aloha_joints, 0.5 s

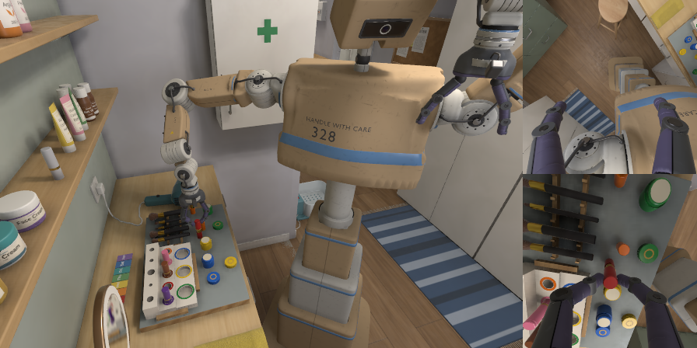R joints 47 83 -91 109 -51 -16 -28, 192 -483 889, -2 2 -100, -74 67 3, 15, tips 0 -16 145, 0 16 146. L joints -2 146 71 125 -74 77 -90, 170 226 1387, 0 0 -100, 0 -100 0, 126, tips 0 75 146, 0 -74 147. Torso joints 652. Base. Camera 844 52 1620, -78 -32 -54, -38 93 -1
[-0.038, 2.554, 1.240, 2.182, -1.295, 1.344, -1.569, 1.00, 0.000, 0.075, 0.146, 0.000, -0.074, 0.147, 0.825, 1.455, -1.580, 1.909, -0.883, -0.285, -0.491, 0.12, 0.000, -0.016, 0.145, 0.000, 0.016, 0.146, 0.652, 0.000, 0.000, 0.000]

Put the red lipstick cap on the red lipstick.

[-0.038, 2.554, 1.240, 2.182, -1.295, 1.345, -1.569, 1.00, 0.000, 0.075, 0.146, 0.000, -0.074, 0.147, 0.801, 1.428, -1.591, 1.871, -0.847, -0.287, -0.509, 0.20, 0.000, -0.021, 0.146, 0.000, 0.021, 0.146, 0.652, 0.000, 0.000, 0.000]
